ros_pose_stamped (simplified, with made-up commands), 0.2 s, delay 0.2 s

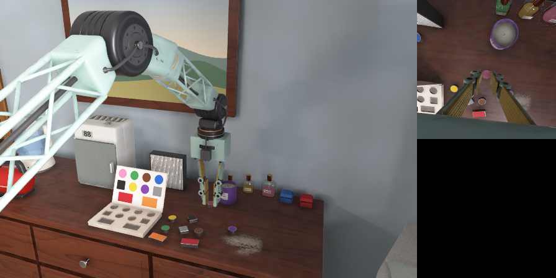R 1012 -154 68, 2 -1 -100, 0 -100 1, 26. Camera 13 -477 660, 89 30 -33, 32 -95 1
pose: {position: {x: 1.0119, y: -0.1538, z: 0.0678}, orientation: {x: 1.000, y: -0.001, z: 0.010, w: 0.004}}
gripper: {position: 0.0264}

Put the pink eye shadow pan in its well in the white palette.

pose: {position: {x: 0.9345, y: -0.1164, z: 0.0745}, orientation: {x: 1.000, y: -0.001, z: 0.020, w: 0.013}}
gripper: {position: 0.0189}
